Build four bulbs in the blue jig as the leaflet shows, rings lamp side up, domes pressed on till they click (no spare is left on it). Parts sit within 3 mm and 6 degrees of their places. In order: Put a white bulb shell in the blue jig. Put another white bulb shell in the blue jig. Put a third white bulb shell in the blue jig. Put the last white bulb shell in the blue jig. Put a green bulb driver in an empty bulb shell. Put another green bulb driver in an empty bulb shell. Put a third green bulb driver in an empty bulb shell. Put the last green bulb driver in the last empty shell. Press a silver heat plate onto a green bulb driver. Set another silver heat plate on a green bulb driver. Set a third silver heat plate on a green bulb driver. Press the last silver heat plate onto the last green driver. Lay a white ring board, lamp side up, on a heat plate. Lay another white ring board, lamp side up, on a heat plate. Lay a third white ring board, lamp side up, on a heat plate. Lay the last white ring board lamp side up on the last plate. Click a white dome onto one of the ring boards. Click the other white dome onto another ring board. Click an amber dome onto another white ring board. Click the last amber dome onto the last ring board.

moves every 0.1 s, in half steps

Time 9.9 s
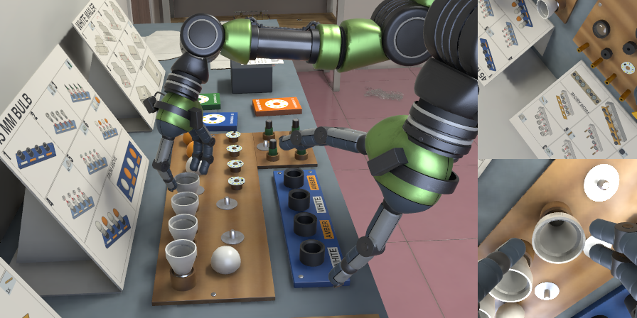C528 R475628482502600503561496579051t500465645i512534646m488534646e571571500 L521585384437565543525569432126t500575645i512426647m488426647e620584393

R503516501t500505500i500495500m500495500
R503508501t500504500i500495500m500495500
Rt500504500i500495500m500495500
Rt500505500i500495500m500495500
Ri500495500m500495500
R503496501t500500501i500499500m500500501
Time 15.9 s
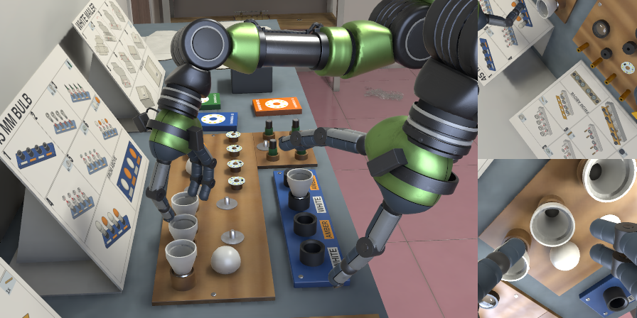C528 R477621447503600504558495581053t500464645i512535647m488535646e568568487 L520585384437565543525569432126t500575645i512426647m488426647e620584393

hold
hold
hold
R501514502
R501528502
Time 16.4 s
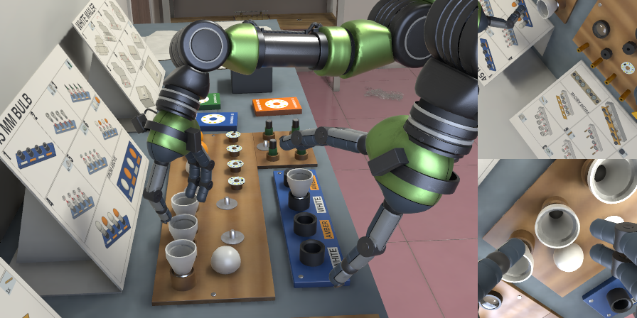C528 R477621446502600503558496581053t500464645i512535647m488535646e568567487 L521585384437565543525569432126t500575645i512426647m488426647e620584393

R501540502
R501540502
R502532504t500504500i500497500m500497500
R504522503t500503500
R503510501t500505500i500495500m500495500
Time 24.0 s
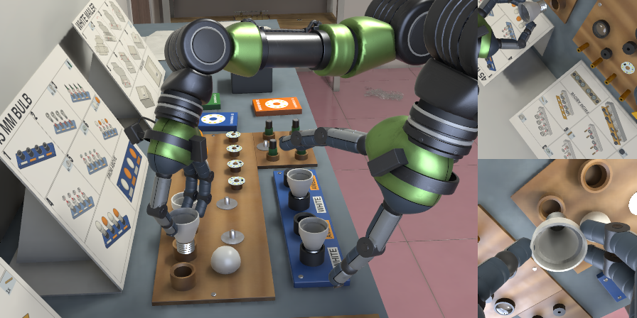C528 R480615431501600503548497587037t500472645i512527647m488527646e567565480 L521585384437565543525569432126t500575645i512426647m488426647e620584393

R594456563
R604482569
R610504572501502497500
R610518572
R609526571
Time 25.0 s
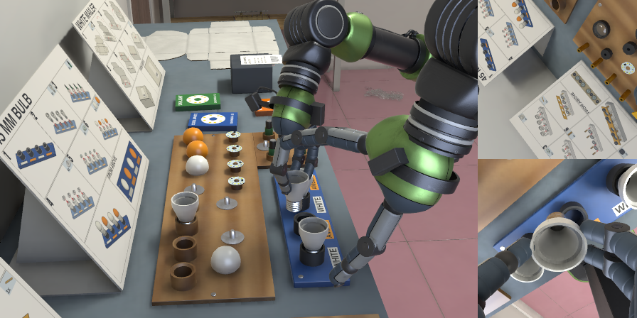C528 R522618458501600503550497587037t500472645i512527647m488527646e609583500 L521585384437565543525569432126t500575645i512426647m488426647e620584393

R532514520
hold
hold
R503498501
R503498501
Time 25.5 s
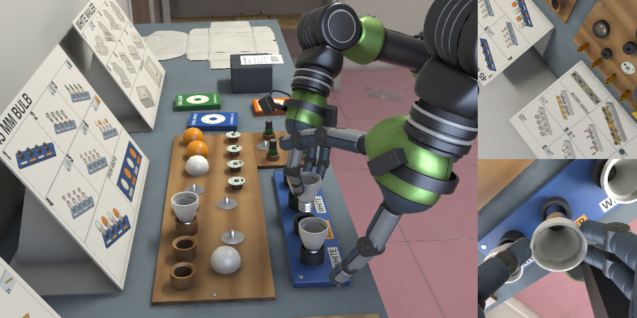C528 R526620461502600503550496587037t500472645i512527647m488527646e613584502 L520585384437565543525569432126t500575645i512426647m488426647e620584393

R503500501
R501508502
R501520502
R501532502
R501540502
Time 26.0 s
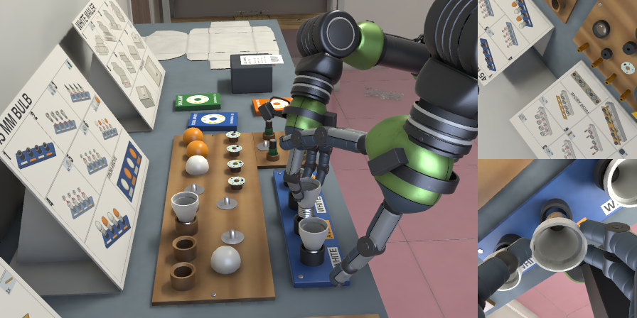C528 R526624461502600503550496587037t500472645i512527647m488527646e614584502 L521585384437565543525569432126t500575645i512426647m488426647e620584393

R501538502
R501530502t500508499i500493499m500494499
R503520501t500503500i500498500m500498500
R503510501t500499500i500501500m500501500
Rt500498500i500502500m500502500
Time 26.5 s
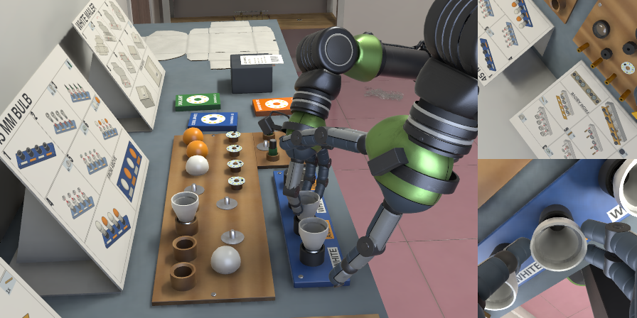C528 R526629461502600503550496587039t500471645i512527647m488528647e615584502 L521585384437565543525569432126t500575645i512426647m488426647e620584393

Rt500497500i500503500m500503500
Rt500496500i500504500m500504500
R502494499i500504500
R500474500t500496500i500505500m500504500
R492456502500502500500t500497500m500503500
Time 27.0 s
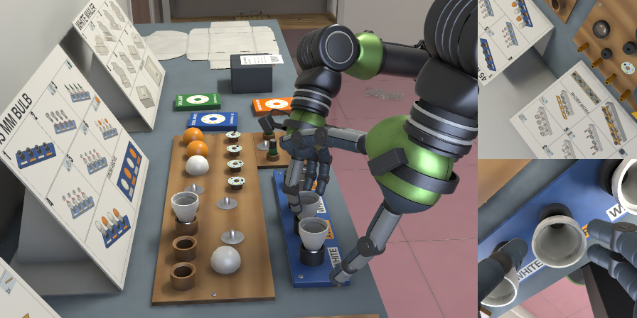C528 R526627461502600503550496587050t500466645i512533647m488533647e615584502 L521585384437565543525569432126t500575645i512426647m488426647e620584393

R455456504500504500500
R414470507
R383484507500506500500t500499500m500501500
R370492509
R369494510500506500500
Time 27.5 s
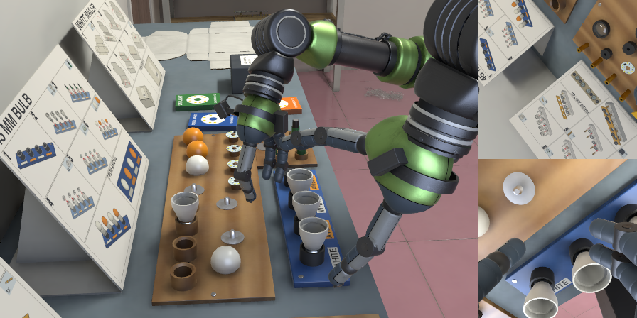C528 R505622462503600503553496585053t500464645i512535647m488534646e598582498 L520585384437565543525569432126t500575645i512426647m488426647e620584393

R370494509
R375492509501506502500
R384494509
R403494508501504502500
R429496506498504501500
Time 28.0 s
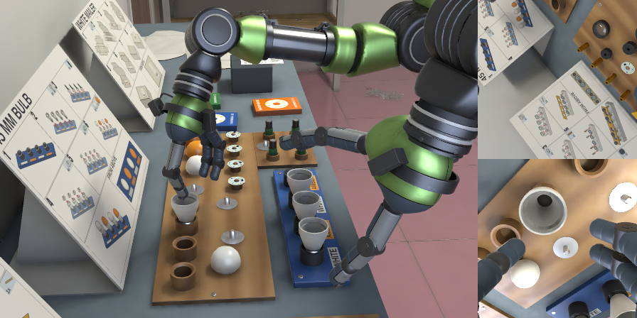C528 R480621464503600504556495583053t500464645i512535647m488535646e574572494 L521585384437565543525569432126t500575645i512426647m488426647e620584393

R459496503
hold
R498498501501500502500
hold
hold
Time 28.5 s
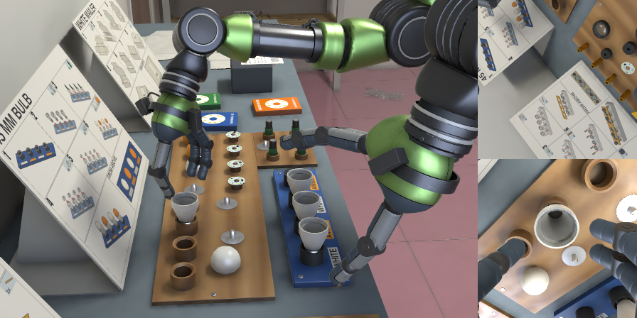C528 R476621464503600503556496582053t500464645i512535647m488535646e569570494 L521585384437565543525569432126t500575645i512426647m488426647e620584393

R503514501
R502528499
R502540499
R502540499i500499500
R503532501t500504500i500497500m500497500
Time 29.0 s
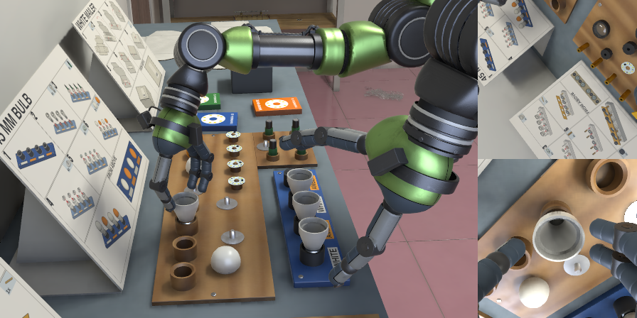C528 R476627464503600504556496582053t500464645i512534647m488535646e569570494 L521585384437565543525569432126t500575645i512426647m488426647e620584393

R503520501t500503500i500496500
R501510502t500505500i500495500m500495500
Rt500505500i500494500m500495500
Ri500494500m500495500
R503500501t500505500i500494500m500495500
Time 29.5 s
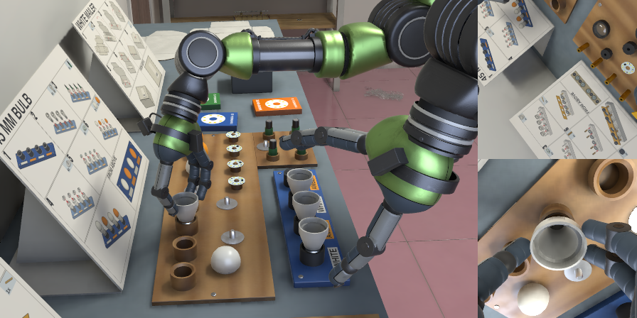C528 R476630464502600503556496582041t500470645i512528647m488528647e569570494 L521585384437565543525569432126t500575645i512426647m488426647e620584393

Rt500499500i500499499m500495500
R503496501t500501500i500498499m500499500
R503478501t500505499i500495499m500497499
R504454503t500510498i500493499m500495499
R511424508500502500500t500512497i500491498m500493498
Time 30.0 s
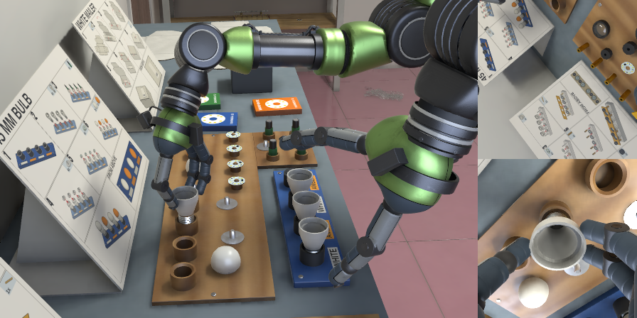C528 R476626464502600503556496582038t500471645i512527647m488527647e570570494 L520585384437565543525569432126t500575645i512426647m488426647e620584393

R525408519500504500500
R553418538500504500500t500511497i500490498m500492498
R579440559500504500500
R597466572500506500500
R603484576500506500500
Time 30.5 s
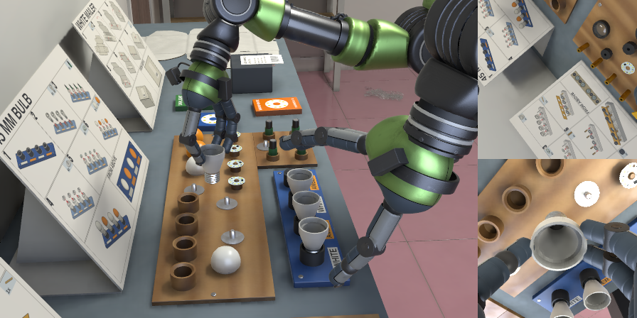C528 R490612475501600503559497580037t500472645i512527647m488527646e580576498 L521585384437565543525569432126t500575645i512426647m488426647e620584393

R604500578499506498500
R604510578501506497500
R604516578
R603520576502504499500
R599524573500506500500
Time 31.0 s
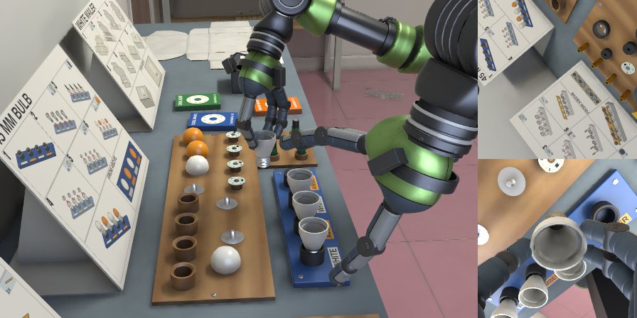C528 R512614491502600503562496578037t500472645i512527647m488527646e602583503 L521585384437565543525569432126t500575645i512426647m488426647e620584393

R591528566500506500500
R573528553
R553526538502504499500
R529516521
hold
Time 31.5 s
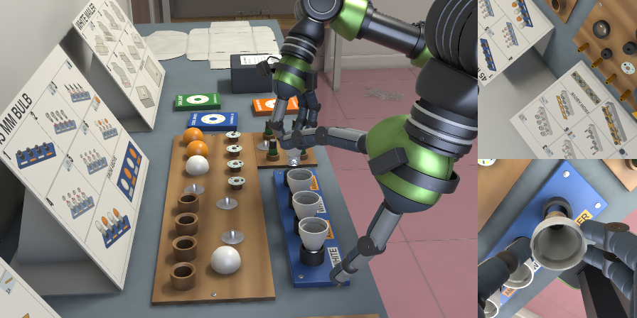C528 R524619501502600503565496576037t500472645i512527647m488527646e618584504 L521585384437565543525569432126t500575645i512426647m488426647e620584393

hold
hold
hold
R504510500
R504520500
R504534500
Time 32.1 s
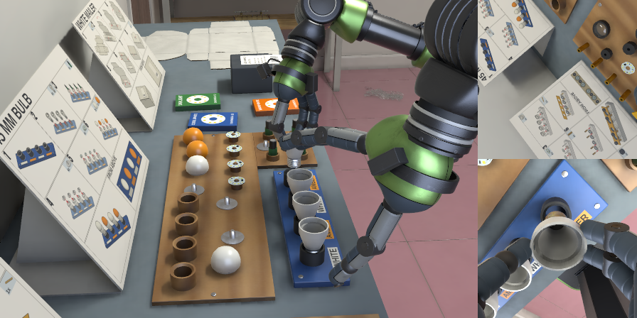C528 R525621501502600503565496576037t500472645i512527647m488527646e619584504 L521585384437565543525569432126t500575645i512426647m488426647e620584393

R503538501
R503538501
R503530501t500508498i500492498m500494498
R502520499t500503500i500497500m500498500
R502510499t500499500i500501500m500501500
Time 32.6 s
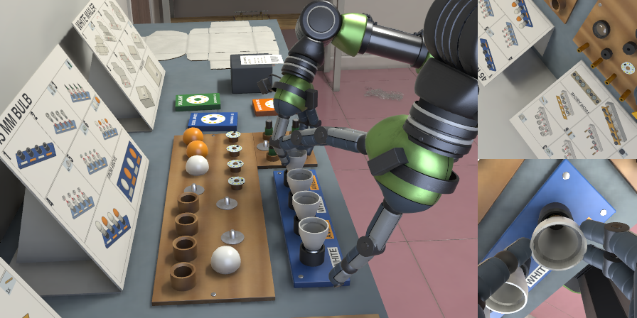C528 R525628501502600503565496576038t500472645i512527647m488527646e620584503 L521585384437565543525569432126t500575645i512426647m488426647e620584393

R502504499t500498500i500502500m500502500
Rt500497500i500503500m500503500
Rt500496500i500504500m500504500
R503492501t500495500i500506500m500505500
R504472503500502500500t500497500
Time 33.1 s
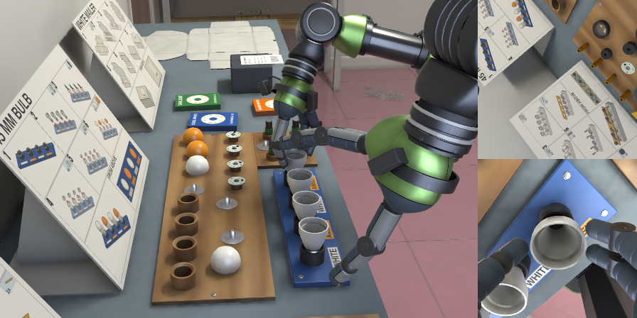C528 R525629501502600503565496576047t500467645i512531647m488531647e620584503 L521585384437565543525569432126t500575645i512426647m488426647e620584393

R504454512500506500500t500504500i500494499m500495500
R505454551500510500500t500512500i500487499m500488500
R507470595501514497500m500488500
R511488629501514497500t500512500i500489500m500489500
R512500640501516497500t500502499i500498499m500498499
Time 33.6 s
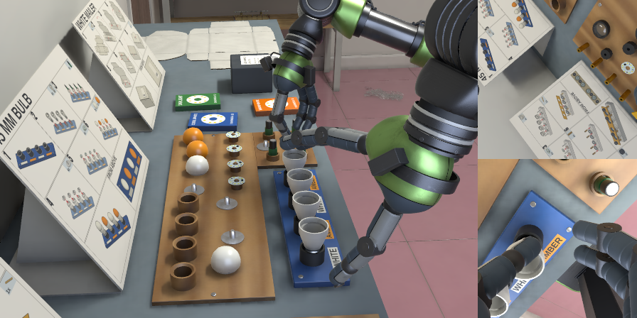C528 R526622517504600503571495570024t500479645i512520646m488520647e618584504 L521585384437565543525569432126t500575645i512426647m488426647e620584393

R514508640502516499500t500502500i500498500m500497500
R514512640504516498500t500502500i500499500
R513516639504516498500t500507499i500495499m500495499
R513520630504514498500t500499500i500500501m500499500
R511522606502514499500t500503499i500497499m500496499
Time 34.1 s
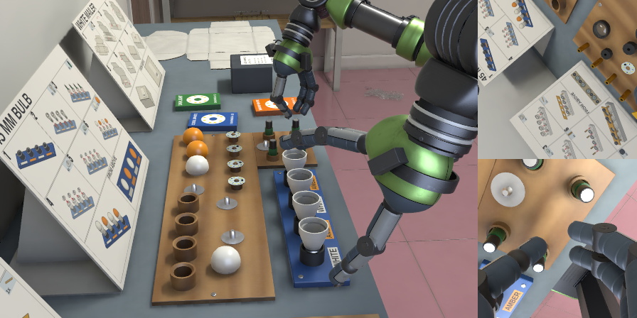C528 R529625547505600503579494561019t500482645i512518646m488517646e611584508 L521585384437565543525569432126t500575645i512426647m488426647e620584393

R507522577502512499500t500499501i500500501m500500501
R505514542t500503500i500498500m500498500
R503506519t500506498i500495499m500496499
Rt500500501i500500501m500501500
R502498499502500499500t500498501i500501500
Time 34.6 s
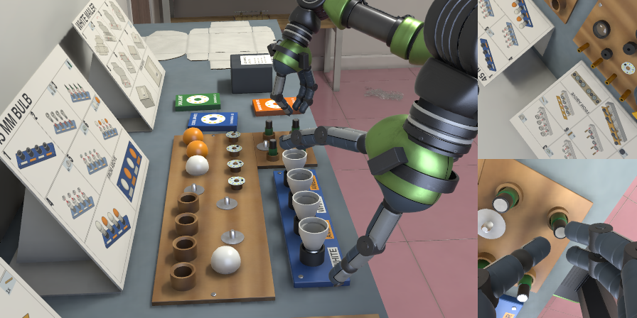C528 R529628555506600503581494558013t500485645i512515646m488515646e609583511 L521585384437565543525569432126t500575645i512426647m488426647e620584393

hold
R502498499
R502502499i500501500
R504518500
R506534499
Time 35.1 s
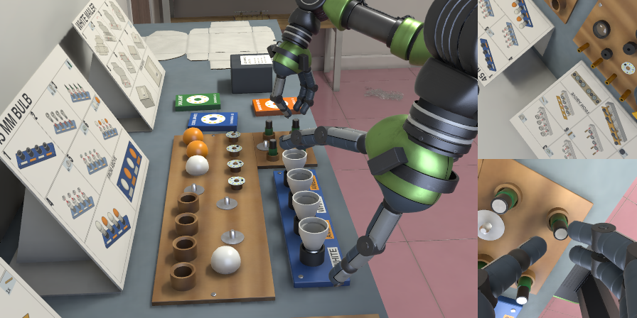C528 R529629555506600504581493558017t500482645i512517646m488517646e609583511 L521585384437565543525569432126t500575645i512426647m488426647e620584393

R506536499
R504528498t500504500i500496500m500497500
R502516499t500505500m500496500
R502508499t500505500i500495500m500496500
Rt500505500i500495500m500496500
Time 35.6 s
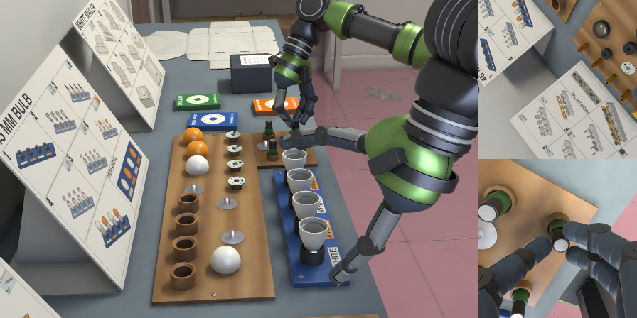C528 R530635554506600504581493558009t500487645i512513646m488513646e609583510 L521585384437565543525569432126t500575645i512426647m488426647e620584393

Rt500505500i500495500m500496500
Rt500501500i500501500m500496500
R502496499t500499500i500501500m500498500
R502478499500498500500t500504498i500496498m500498499
R500456496500496500500t500508497i500493498m500496498
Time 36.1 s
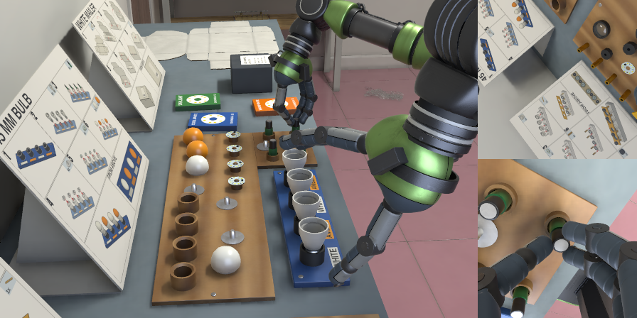C528 R530634554506600504581493558007t500488646i512513647m488511647e609583510 L521585384437565543525569432126t500575645i512426647m488426647e620584393

R497430472501492502500
R496420442500490500500
R493424410500488500500
R492436390500486500500m500495498
R491450379500486500500t500507497i500493497
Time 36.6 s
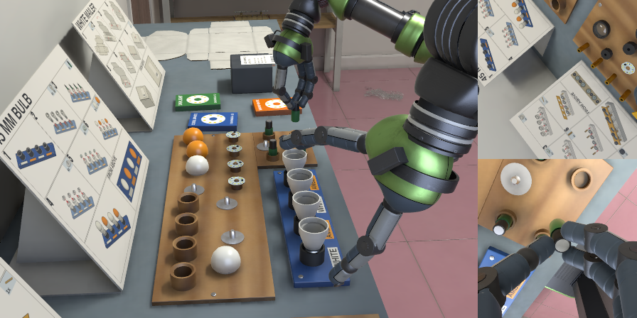C528 R528619541505600505577493564004t500490645i512512647m488511646e611584508 L521585384437565543525569432126t500575645i512426647m488426647e620584393

R489460376498486501500t500508497i500492497m500494498
R488468374497488499500
R489476371497488499500
R489486376498486501500
R491496384498486501500
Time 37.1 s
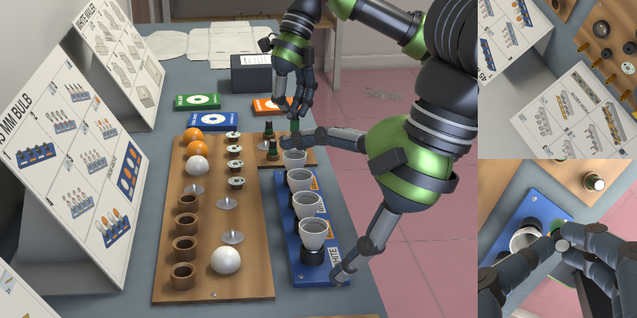C528 R525612511505600506569493572004t500490645i512511647m488510646e614584505 L521585384437565543525569432126t500575645i512426647m488426647e620584393

R494508407498488501500
R495516436498492501500
R499516467498494501500
hold
hold
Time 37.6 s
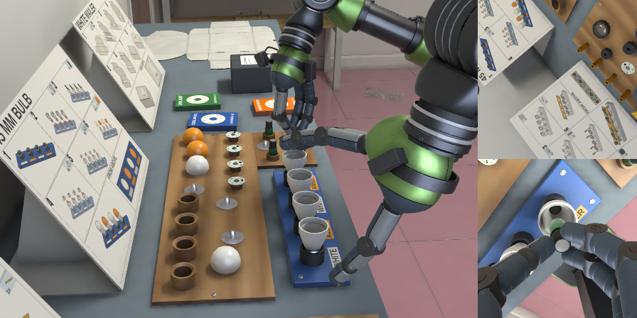C528 R524615500504600505565493576004t500490645i512511647m488510646e615584504 L521585384437565543525569432126t500575645i512426647m488426647e620584393

R502500499
hold
R502502499
R503514501502500499500
R503532501
R503546501503500501500
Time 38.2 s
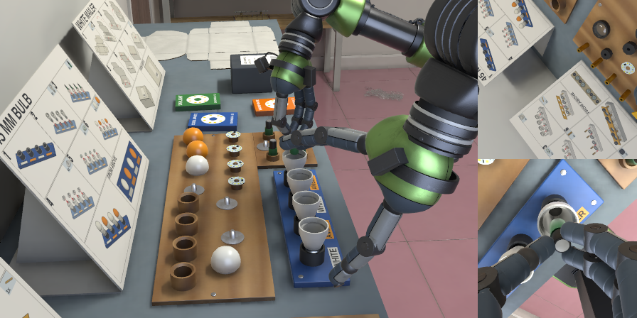C528 R524617500505600506565493576004t500490645i512511647m488510646e616584504 L521585384437565543525569432126t500575645i512426647m488426647e620584393

R503550501
R503542501
R503532501t500506498i500494498m500496499
R503518501t500502499i500498499m500499499
R502510499t500499500i500501500m500501500
